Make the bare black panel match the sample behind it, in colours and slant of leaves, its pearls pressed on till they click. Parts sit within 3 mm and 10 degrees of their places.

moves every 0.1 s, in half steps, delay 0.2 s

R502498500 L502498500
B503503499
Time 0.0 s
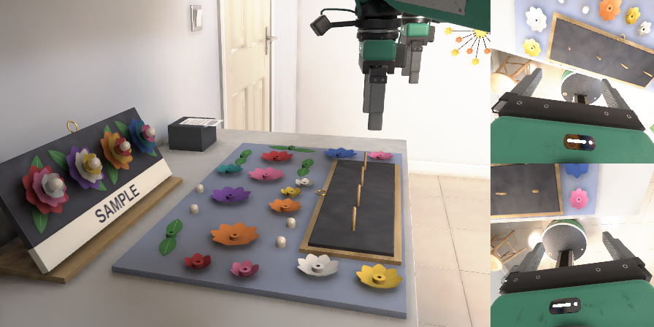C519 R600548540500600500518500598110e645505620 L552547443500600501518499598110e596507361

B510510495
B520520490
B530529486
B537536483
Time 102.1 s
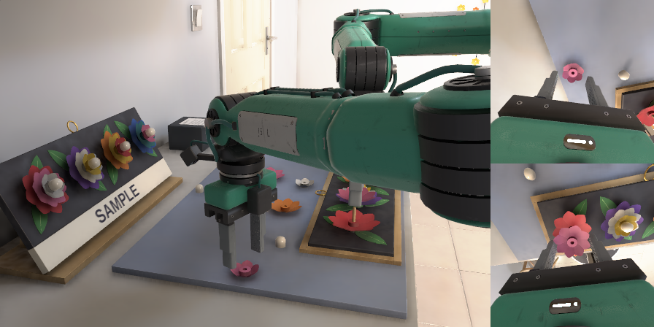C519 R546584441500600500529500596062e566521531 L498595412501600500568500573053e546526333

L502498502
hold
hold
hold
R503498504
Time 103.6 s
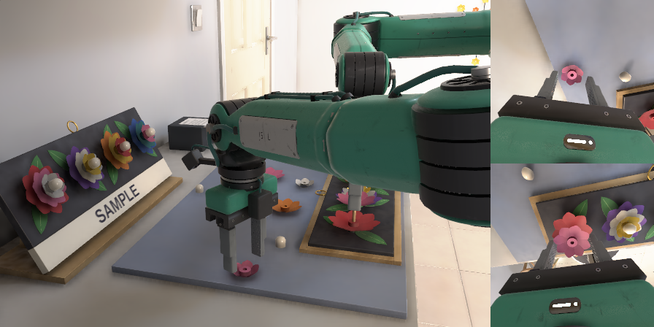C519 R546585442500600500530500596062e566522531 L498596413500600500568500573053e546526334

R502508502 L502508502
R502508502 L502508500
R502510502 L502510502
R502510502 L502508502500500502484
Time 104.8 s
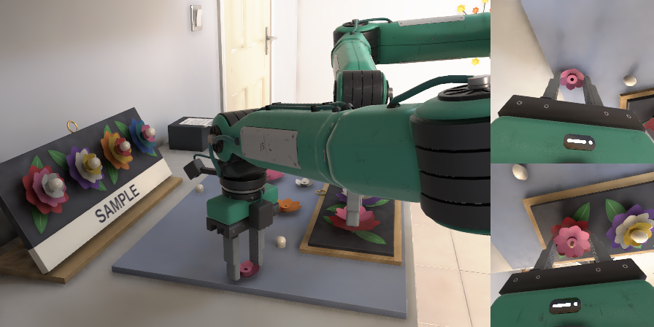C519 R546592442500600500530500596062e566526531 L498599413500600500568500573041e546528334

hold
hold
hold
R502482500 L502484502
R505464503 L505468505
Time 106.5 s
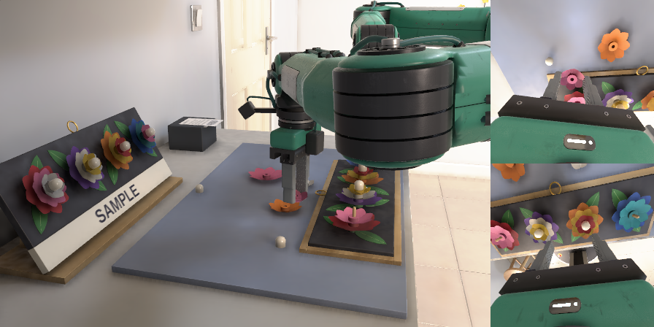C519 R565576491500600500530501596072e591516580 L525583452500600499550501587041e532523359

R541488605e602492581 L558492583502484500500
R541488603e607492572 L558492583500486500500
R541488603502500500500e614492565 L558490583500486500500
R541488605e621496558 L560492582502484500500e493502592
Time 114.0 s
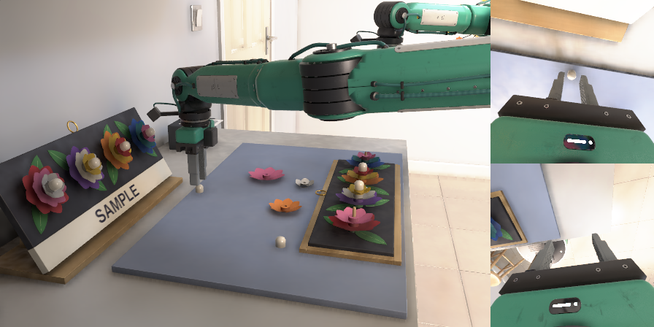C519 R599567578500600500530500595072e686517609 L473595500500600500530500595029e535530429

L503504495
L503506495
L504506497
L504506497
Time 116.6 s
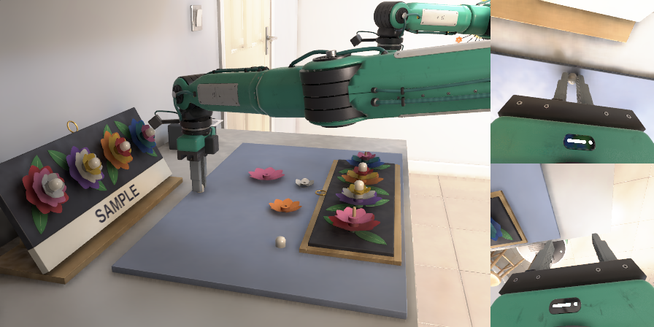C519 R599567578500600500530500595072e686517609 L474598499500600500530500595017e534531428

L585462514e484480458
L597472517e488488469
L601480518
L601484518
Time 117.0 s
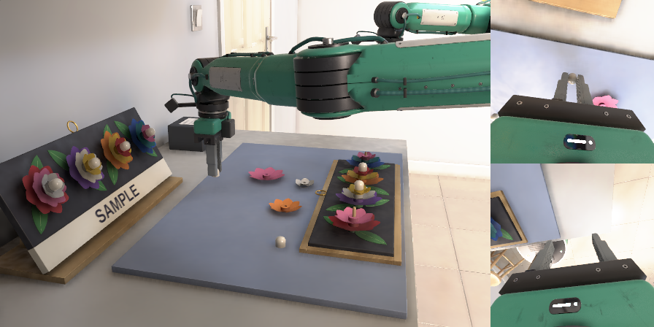C519 R599567578500600500530500595072e686517609 L488589502499600501530500595017e531527418

L602486520
L604486520
L604484520e501494510
L601484518e502490518
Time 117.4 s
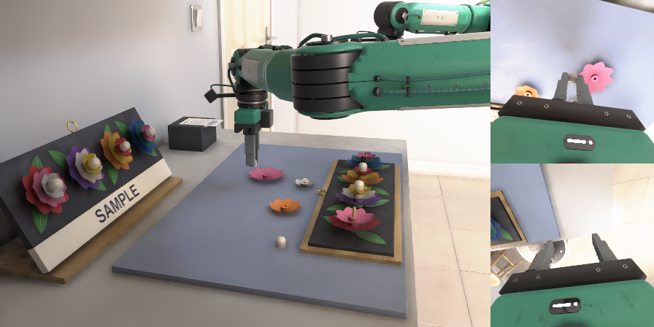C519 R599567578500600500530500595072e686517609 L509586507499600500530500595017e530526415

L601484518
L601484518
L602484520
L600484520
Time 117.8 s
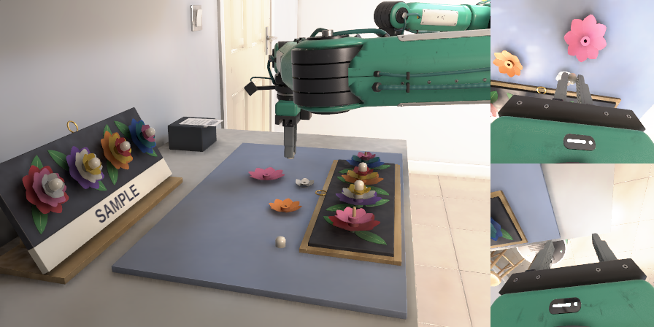C519 R599567578500600500530500595072e686517609 L531583511500600500530500595017e531525418

L602484520e511490539
L600486518e514490544
L595490517
L585496514500500500500
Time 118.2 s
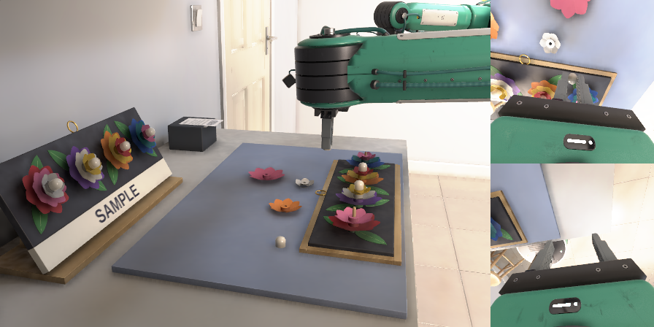C519 R599567578500600500530500595072e686517609 L550581515500600500530500595017e532524423

L568504511
L552512509
L529516504
L512514500
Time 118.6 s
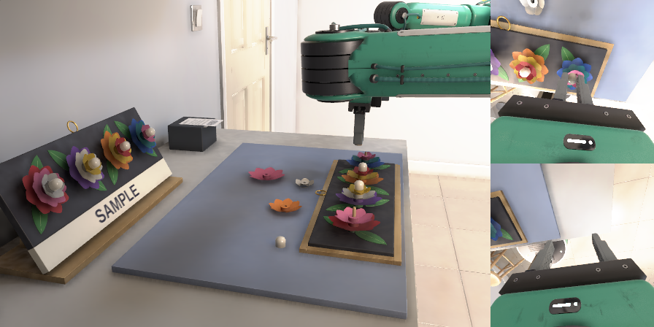C519 R599567578500600500530500595072e685517609 L569580519499600500530500595017e536525433

hold
hold
hold
hold
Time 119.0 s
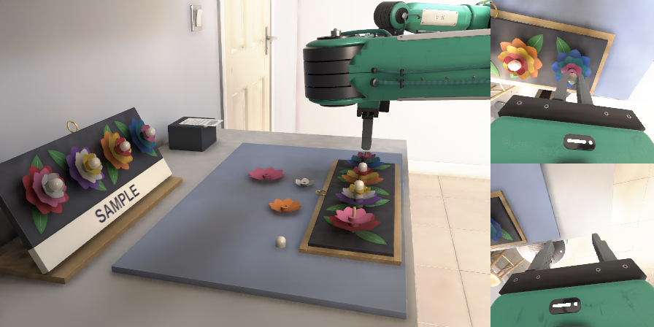C519 R599567578500600500530500595072e685517609 L572583520500600500530500595017e536526433

hold
L500500498
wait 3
L501500496
L501502496
L501506496
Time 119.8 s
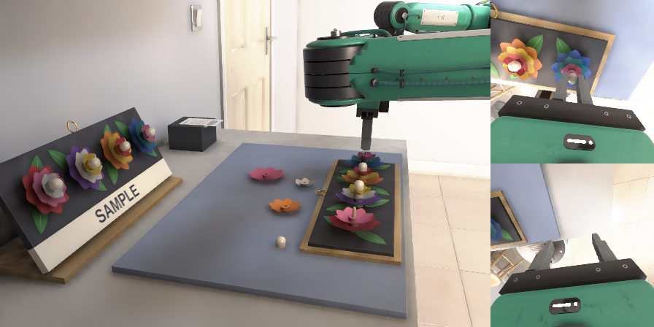C519 R599567578500600500530500595072e685517609 L572583520500600500530500595017e536526433

L501508496
L500508498
L500508498
L502506498
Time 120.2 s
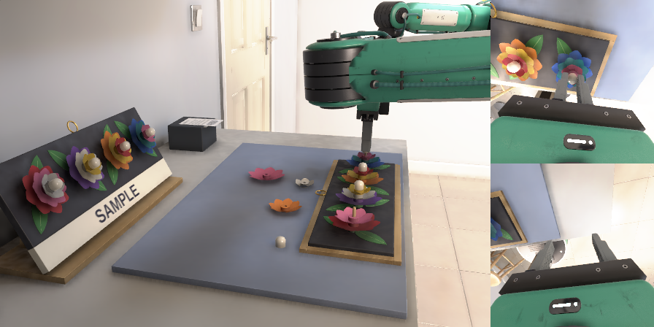C519 R599567578500600500530500595072e685517609 L572585519500600500530500595017e536527433

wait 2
L502502498
L502504498
L502506498
L502510498
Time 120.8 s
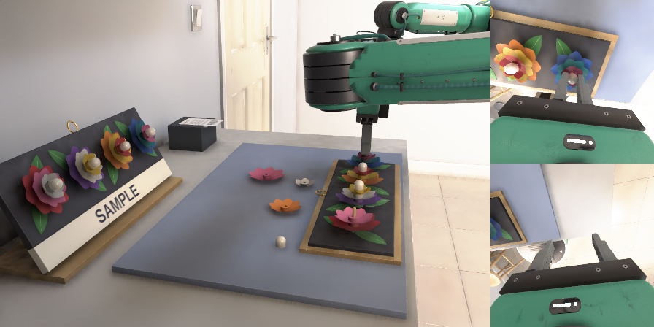C519 R599567578500600500530500595072e685517609 L572586520500600500530500595017e536528433

hold
hold
L501502496
L501498496
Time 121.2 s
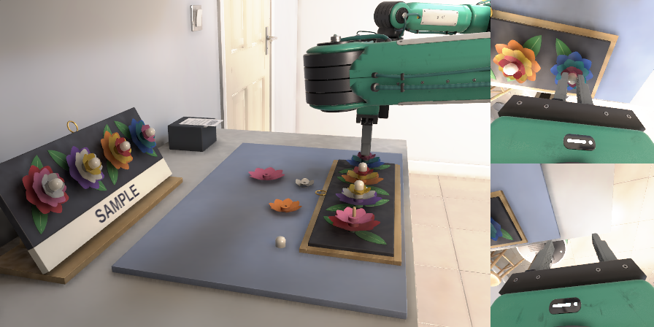C519 R599567578500600500530500595072e685517609 L572587520500600500530500595017e536528433

L501496496
hold
hold
L502494498
hold
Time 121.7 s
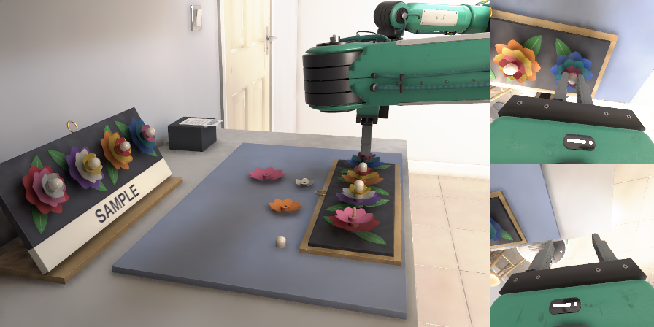C519 R599567578500600500530500595072e685517609 L572587520500600500530500595017e536528433

hold
L500496498
L500500498500500500510
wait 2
L502498498
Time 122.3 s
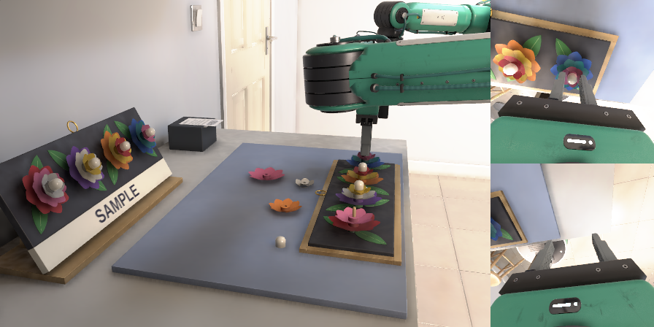C519 R599567578500600500530500595072e685517609 L572587520500600500530500595027e536528433

L502496498
L502484498
L497472494
L471470484500504500500e489476481
L442478472498510500527
L420496465500516500500
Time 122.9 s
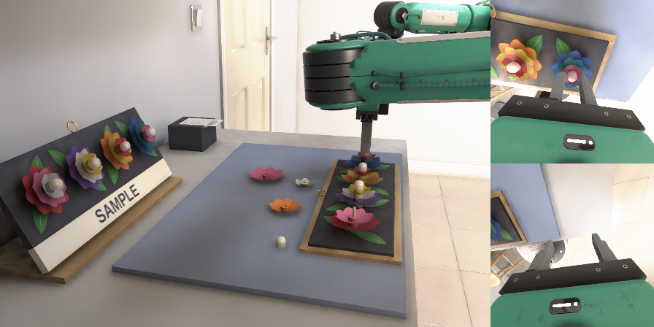C519 R599567578500600500530500595072e685517609 L571583519500600500531500595027e535525431

L414512462500522500500
L412522460500526500500
L414526462500528500500
L422528464500528500500
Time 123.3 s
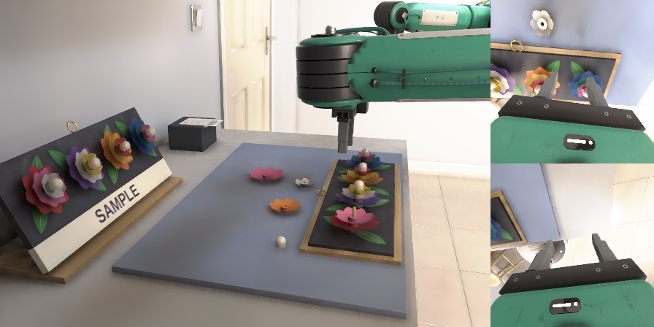C519 R599567578500600500530500595072e685518609 L556583513500600500541500591054e532525423

L431530469500526500500
L450532477500524500500
L467532482500520500500e499508490
L482526490500512502500e500504500
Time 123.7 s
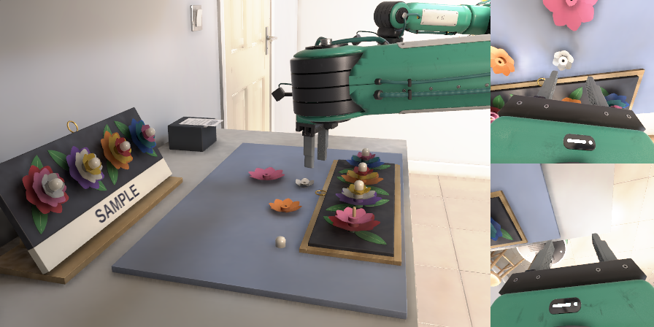C519 R599567578500600500530500595072e686518609 L537590505500600500561500579054e529529412

L495518497500506502500e502510500
Le502510502
L502500498
L502498498500500500500
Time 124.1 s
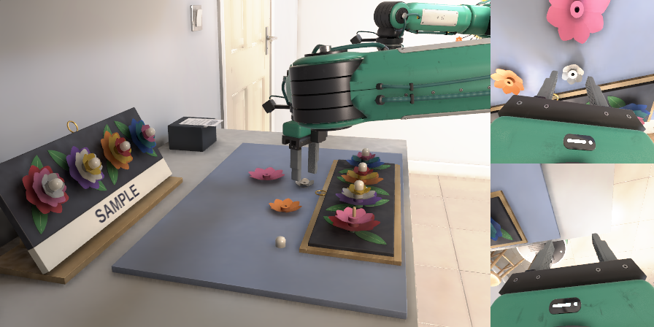C519 R599567578500600500530500595072e686517609 L533595504500600500567500574054e529530411

hold
L502498498
L502502498
L502504498
L502506498
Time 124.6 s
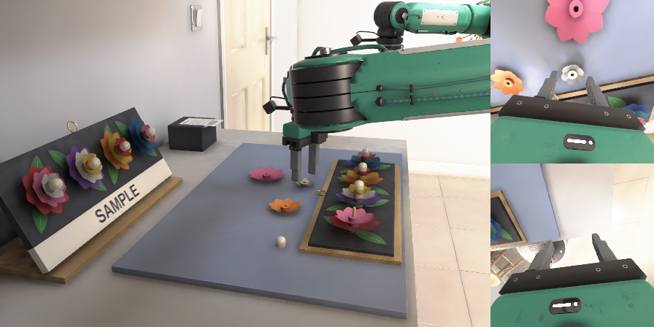C519 R599567578500600500530500595072e686517609 L533595504500600500567500574054e529530411

L502506498
L502508498
L502508498
L502510498
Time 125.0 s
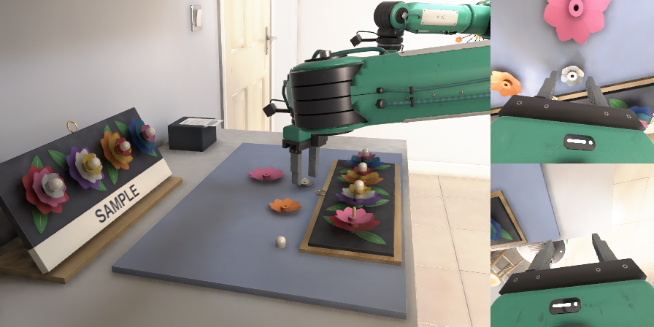C519 R599567578500600500530500595072e686517609 L534597504500600500567500574054e530531411

L500510498
hold
hold
L502498498500500500483
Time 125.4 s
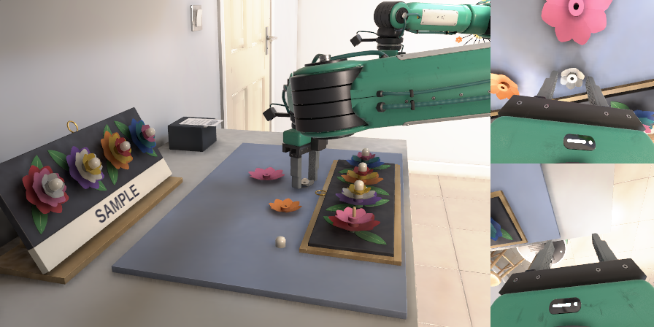C519 R599567578500600500530500595072e686517609 L533599504500600500567500574054e530533411

hold
hold
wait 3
L502482498
L501464496
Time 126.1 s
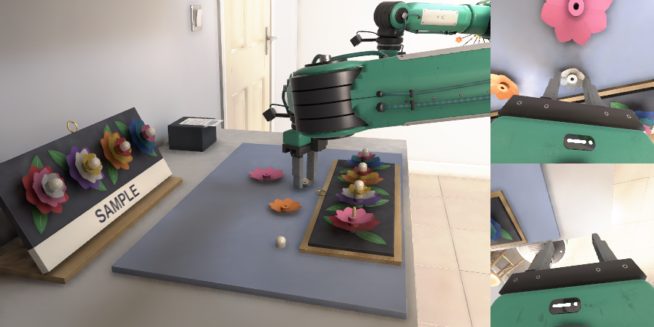C519 R599567578500600500530500595072e686517609 L533599504500600500567500574041e530533411

L504438483500498500500
L507422467500492500500e490456469
L513430438500484500500e488460441
L520448414500476500500e489472423
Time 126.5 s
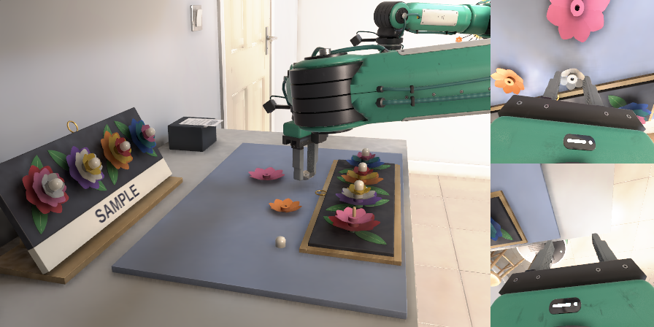C519 R599567578500600500530500595072e686517609 L534590502500600500566500575041e528526407

Re498498500 L522468400500472500500
L524484394500470498500
L524490394500470498500
L525494391498468498500
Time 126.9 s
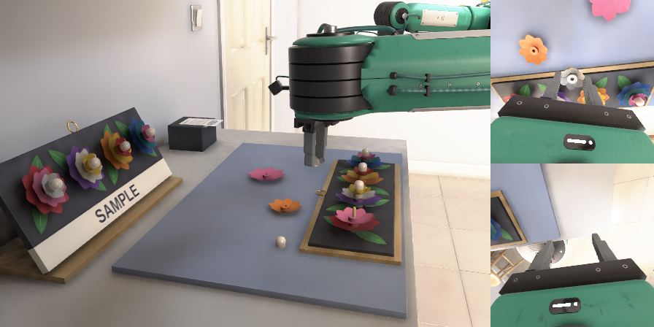C519 R599567578500600500530500595072e686517609 L538580484499600500552500585041e527521388

L526492393498468500500
L524494394500470500500
L522496398500470498500
L522502408500470498500
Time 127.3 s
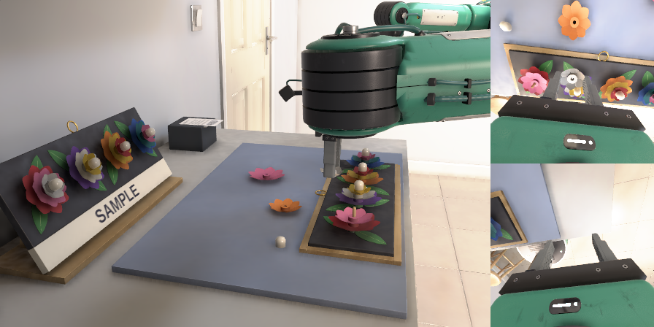C519 R599567578500600500530500595072e686517609 L542579464499600500533500594041e529521371

L518510429500474500500
L513516446498478500500
L508518469498484500500
L504516487500492500500
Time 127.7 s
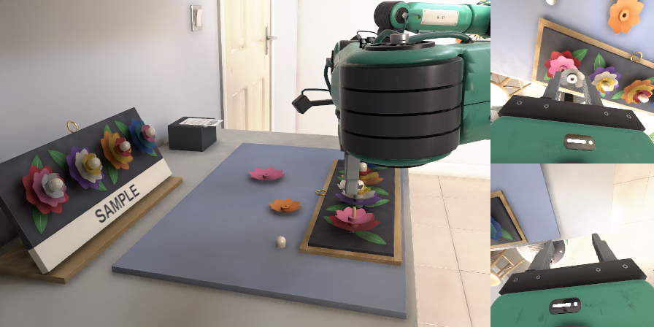C519 R599567578500600500530500595072e686517609 L546580445499600501513499599041e535522352

L501510496
hold
hold
hold
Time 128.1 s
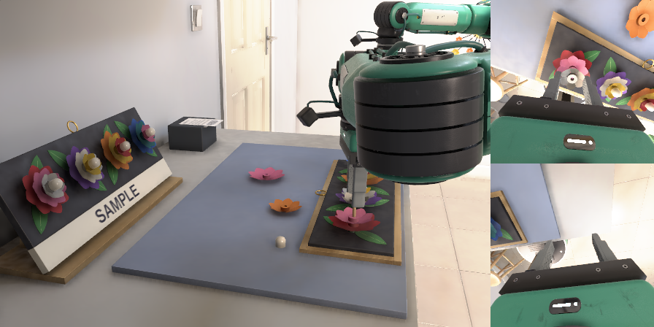C519 R599567578500600500530500595072e686517609 L547583441500600500505500600041e537524348

L502500498500498500500
L502504500
L502508500
L502510498
L502510498
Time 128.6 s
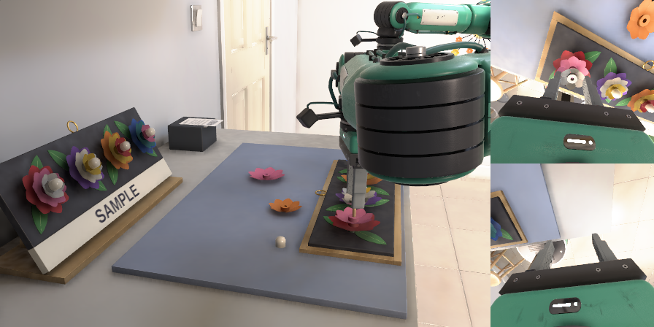C519 R599567578500600500530500595072e686517609 L547584441500600500504500600041e537525348

L502510498
L502510498
L502510498e499498504
L502510498
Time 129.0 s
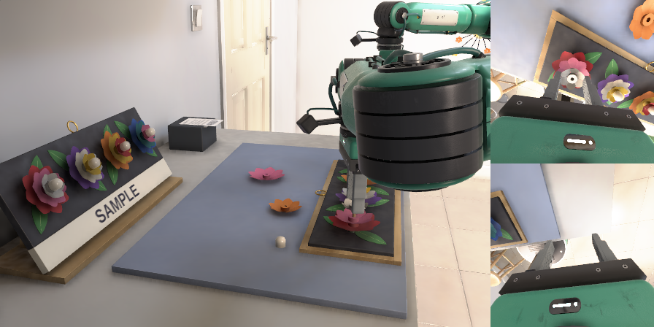C519 R599567578500600500530500595072e686517609 L547586441500600500504500600041e537526348

L502510500
L502508498500500500510
L502504498500500500509
hold
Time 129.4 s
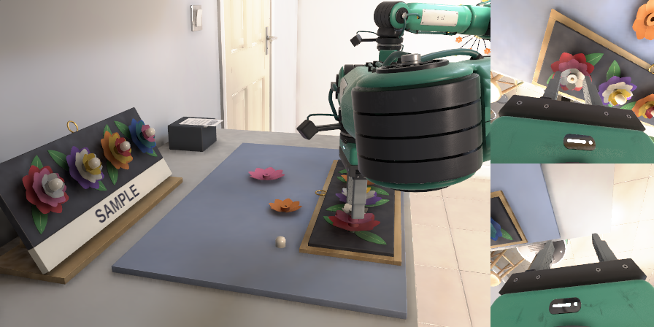C519 R599567578500600500530500595072e686518609 L547589441500600500504500600041e537526349

hold
L500498498
hold
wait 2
L502484498
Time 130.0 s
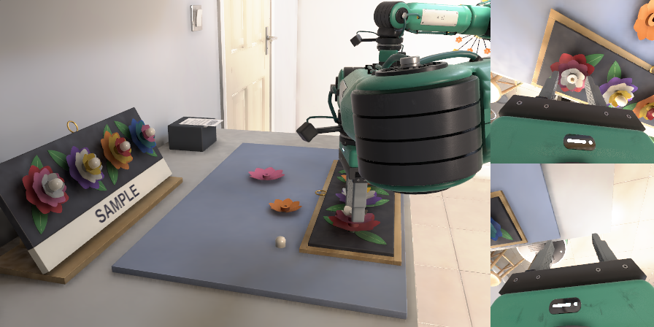C519 R599567578500600500530500595072e686518609 L547589441500600500504500600050e537526349

L495470497500502500479
L467468493500504500500
L434478487500508500500
L411496482500514500500
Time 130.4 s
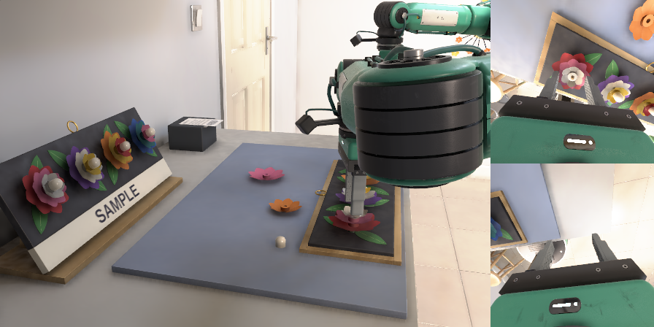C519 R599567578500600500530500595072e686518609 L544585440500600500506500600029e537524348

L404514479500518500500
L408526480500520500500e503504494
L419532483502520500500e500506502
L440536486500518500500
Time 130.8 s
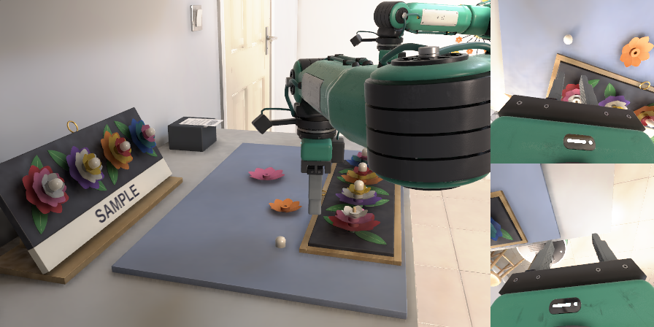C519 R599567578500600500530500595072e686518609 L524587437500600500518500598029e538524345

L460536489500516502500
L481530495500510502500
L496520499500504502500
L502508500500502500500
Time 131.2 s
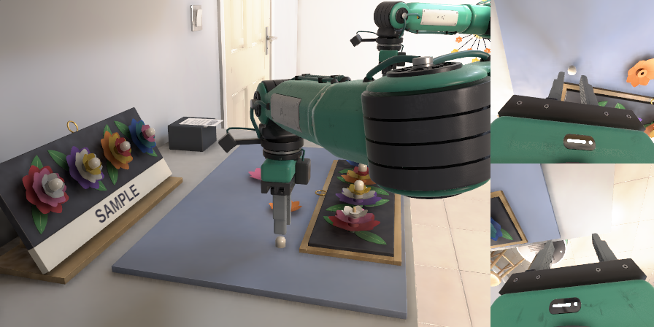C519 R599567578500600500530500595072e686517609 L514594435500600500529500596029e538527346

hold
hold
hold
L502502500
L500504500500500502500
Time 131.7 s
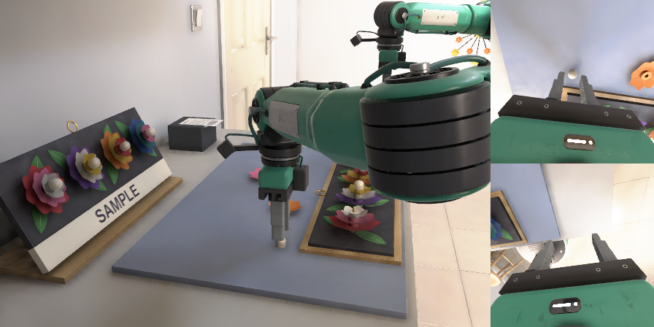C519 R599567578500600500530500595072e686517609 L514595435501600500530500595029e538527346

L500506500
L502508498
L502510498
L502510498
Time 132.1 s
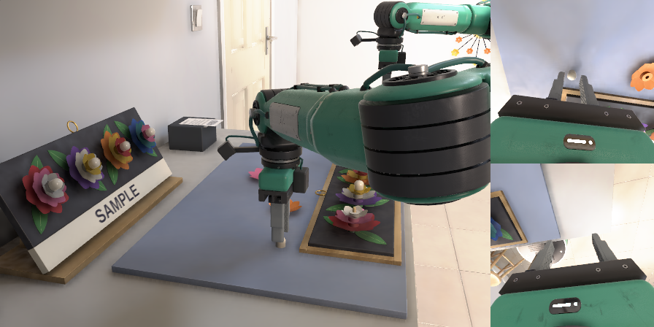C519 R599567578500600500530500595072e686517609 L514596435500600500530500595029e538528346

L502510498
L502510498
L502506500
hold
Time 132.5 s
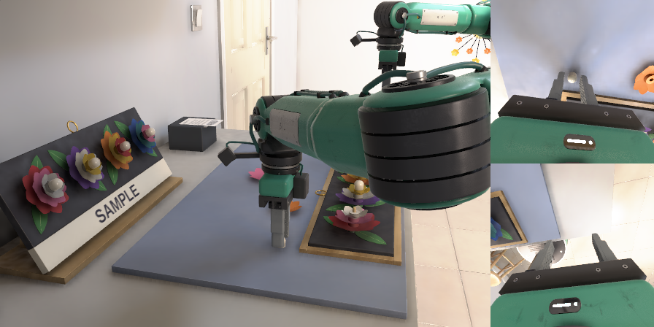C519 R599567578500600500530500595072e686517609 L514599435500600500530500595029e538529346

hold
L502498498500500500471
hold
hold
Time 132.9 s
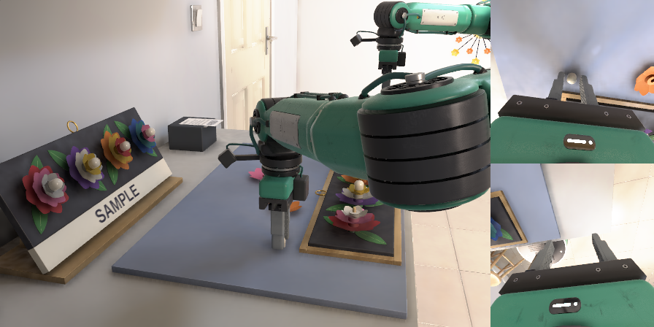C519 R599567578500600500530500595072e686517609 L514600435500600500530500595028e538529346

hold
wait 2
L502484498
L506468499
L529450504
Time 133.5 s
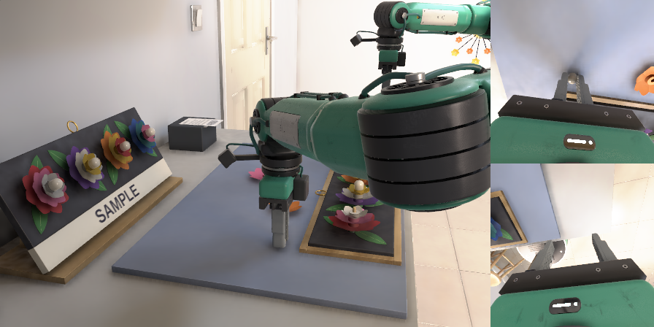C519 R599567578500600500530500595072e686517609 L514599435500600500530500595017e538529346

L558438508e499472496
L581440513e498472500
L591450516e496480503
L591462514e495488507
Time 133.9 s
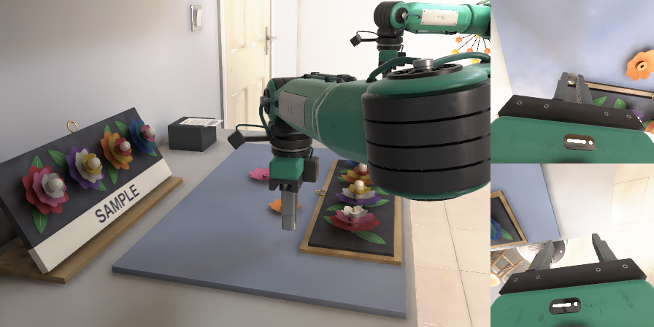C519 R599567578500600500530500595072e686517609 L520590436499600500530500595017e539525345

L585472512e493492509
L572486512502500498500
L556498508
L533508503
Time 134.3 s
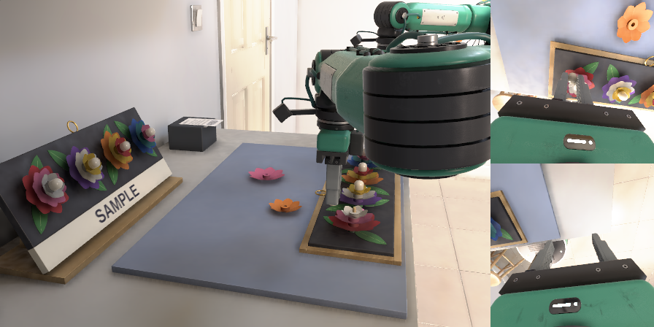C519 R599567578500600500530500595072e686518609 L541581440499600500530500595017e537522347

L514512500
L504508499
L502502498
hold
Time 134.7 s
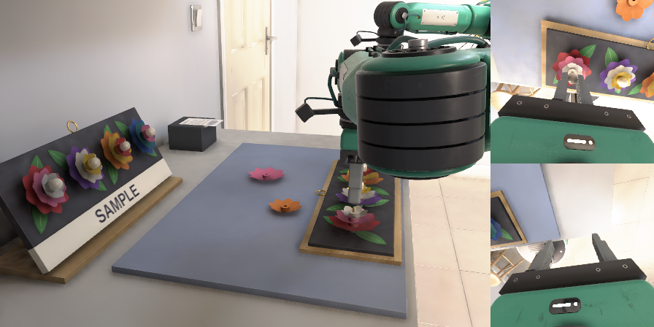C519 R599567578500600500530500595072e686518609 L547583441500600500530500595017e537523348

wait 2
L502502498
L502508498
L502510500
L500508500
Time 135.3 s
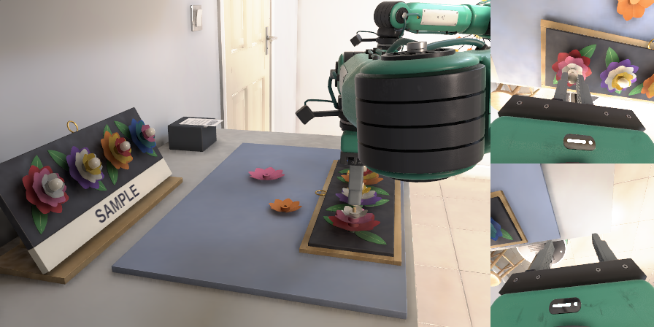C519 R599567578500600500530500595072e686518609 L547584441500600500530500595017e537524348

L500508498
L502508498
hold
hold
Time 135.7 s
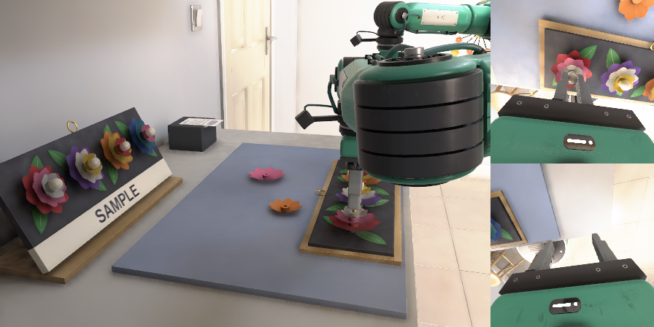C519 R599567578500600500530500595072e686518609 L547586441500600500530500595017e537525348

hold
L502502498
L502506498
L502508498
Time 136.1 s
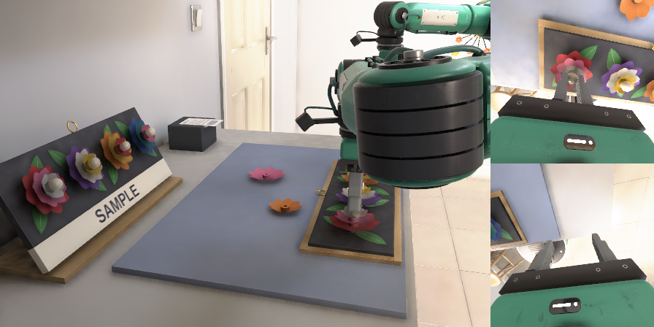C519 R599567578500600500530500595072e686517609 L547586441500600500530500595017e537525348

L502510498
hold
L502508498500500500500
hold
